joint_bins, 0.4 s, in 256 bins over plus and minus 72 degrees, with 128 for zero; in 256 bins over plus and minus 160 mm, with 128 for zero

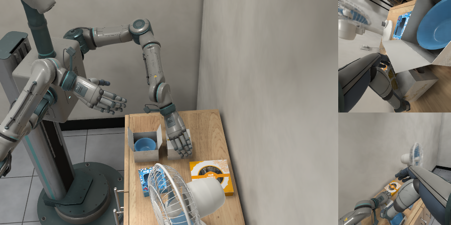R joints 151 88 88 141 58 101 -94, 399 -193 368, 55 60 -58, 74 -67 2, 93, tips 15 -10 122, 21 103 119, 4 105 123, -13 105 119, -28 101 98. L joints 102 19 74 89 -96 -47 12, 610 -97 57, 48 14 -87, -28 96 0, 93, tips 15 18 118, 21 -112 115, 4 -113 118, -13 -114 115, -28 -109 93. Torso joints 685. Camera 785 -1016 1198, -17 67 -72, 97 23 -1

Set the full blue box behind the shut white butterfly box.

131 148 131 127 131 134 104 255 128 128 128 128 128 128 128 128 128 128 128 128 128 128 128 134 122 134 123 140 117 129 255 128 128 128 128 128 128 128 128 128 128 128 128 128 128 128 128
